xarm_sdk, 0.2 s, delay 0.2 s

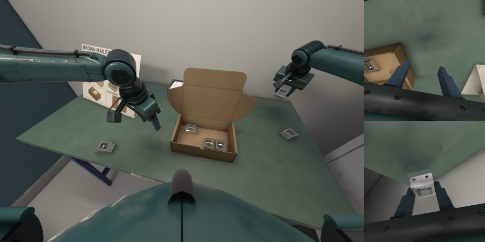R 615 -483 131, 33 -35 -88, 74 67 2, 39. L 409 112 131, 14 -10 -98, 62 78 1, 58. Base. Head 0 46. Camera 110 0 447, 70 0 -72, 0 -100 0
right.set_servo_cartesian([614.8, -483.0, 131.5, 179.0, 28.4, 131.5])
right.set_gripper_position(303)
left.set_servo_cartesian([409.1, 112.1, 130.8, 179.7, 10.0, 141.3])
left.set_gripper_position(449)
base.move(0.0, 0.0, 0.0)
head.move(0.1, 45.7)

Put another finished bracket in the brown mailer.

right.set_servo_cartesian([606.5, -410.3, 204.5, 179.3, 28.3, 136.8])
right.set_gripper_position(231)
left.set_servo_cartesian([407.1, 207.0, 114.5, 179.5, 10.3, 158.2])
